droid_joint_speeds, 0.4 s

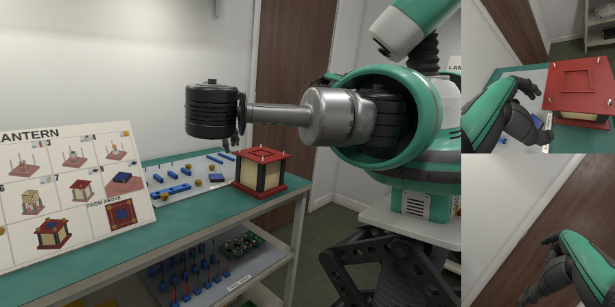R joints 68 96 -48 121 -134 34 -126, 561 -381 332, 65 0 -76, 76 -1 65, 72, tips 16 -12 123, 15 106 123, 6 44 74, -10 40 66, -21 39 59. L joints 100 57 -92 92 121 -61 -26, 521 163 164, -21 -16 -97, -53 85 -2, 68, tips 15 -5 124, 23 -88 125, 6 -88 125, -10 -40 66, -21 -39 59. Torso joints 223. Base. Camera -161 727 416, 74 -61 -30, -63 -78 4

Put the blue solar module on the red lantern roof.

[0.01, 0.07, 0.00, 0.06, 0.00, -0.01, 0.04, 0.25, 0.000, 0.000, 0.000, 0.000, 0.000, 0.000, 0.000, 0.000, 0.000, 0.000, 0.000, 0.000, 0.000, 0.000, 0.000, 0.02, 0.05, 0.00, 0.08, -0.01, 0.01, 0.03, 0.29, 0.000, 0.000, 0.000, 0.000, 0.000, 0.000, 0.000, 0.000, 0.000, 0.000, 0.000, 0.000, 0.000, 0.000, 0.000, 0.000, 0.041, -0.003, 0.000]
